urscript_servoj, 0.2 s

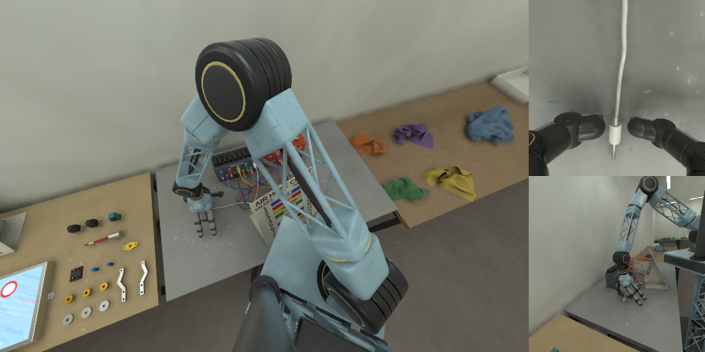R joints -63 47 24 113 -35 29 -99, 127 585 18, -3 -3 -100, -85 -52 4, 22, tips 0 -24 158, 30 125 156, 0 21 160, -30 125 157. Torso joints 585. Camera -1 230 866, 42 18 -89, 40 -92 0
servoj([-1.1024, 0.8209, 0.4241, 1.9761, -0.6075, 0.5006, -1.7358])
rq_move(218)
set_thumb([0.000, -0.024, 0.158])
set_index([0.030, 0.125, 0.156])
set_middle([0.000, 0.021, 0.160])
set_ring([-0.030, 0.125, 0.157])
set_torso([0.585])

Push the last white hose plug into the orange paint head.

servoj([-1.1233, 0.8371, 0.3988, 1.9752, -0.6235, 0.4765, -1.7101])
set_middle([0.000, 0.022, 0.160])
